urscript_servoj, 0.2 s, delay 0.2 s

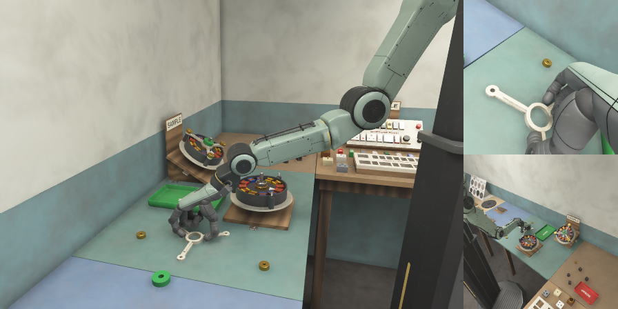R joints -88 20 54 -11 -38 30, 96 621 6, -12 4 -99, 38 92 0, 36, tips 20 18 135, 20 94 137, 7 52 90, -13 49 80. Torso joints 814. Base. Camera -690 608 512, 94 -11 -32, -12 -99 0
servoj([-1.5415, 0.3487, 0.9470, -0.1931, -0.6645, 0.5178])
rq_move(175)
set_thumb([0.020, 0.018, 0.135])
set_index([0.020, 0.094, 0.137])
set_middle([0.007, 0.052, 0.090])
set_ring([-0.013, 0.049, 0.080])
set_torso([0.814])
set_base([0.000, 0.000, 0.0000])

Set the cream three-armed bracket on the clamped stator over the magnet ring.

servoj([-1.5427, 0.3492, 0.9236, -0.2075, -0.6378, 0.5323])
rq_move(190)
set_thumb([0.022, 0.024, 0.128])
set_index([0.022, 0.089, 0.130])
set_middle([0.008, 0.052, 0.090])
set_torso([0.813])
